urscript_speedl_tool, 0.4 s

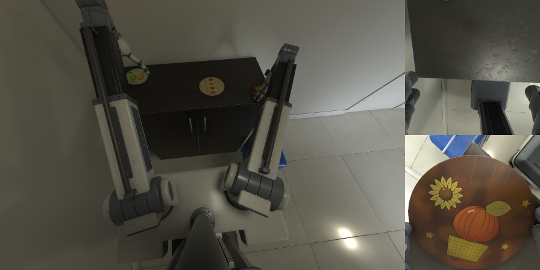R 375 624 606, -3 100 3, -68 0 -73, 126, tips 0 -82 142, 12 81 143, -12 80 143. L -329 429 530, 0 100 0, 99 0 11, 126, tips 0 75 145, 12 -74 147, -12 -74 147. Camera 635, 0 90 44, 100 0 0

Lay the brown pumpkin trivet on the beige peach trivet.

speedl(in_tool([0.098, 0.014, -0.004, 0.01, 0.00, -0.21]), a=5) # right
rq_move(0) # right
set_thumb([0.000, 0.000, 0.000]) # right
set_index([0.000, 0.000, 0.000]) # right
set_middle([0.000, 0.000, 0.000]) # right
speedl(in_tool([0.000, 0.000, 0.000, 0.00, 0.00, 0.00]), a=5) # left
rq_move(0) # left
set_thumb([0.000, 0.000, 0.000]) # left
set_index([0.000, 0.000, 0.000]) # left
set_middle([0.000, 0.000, 0.000]) # left
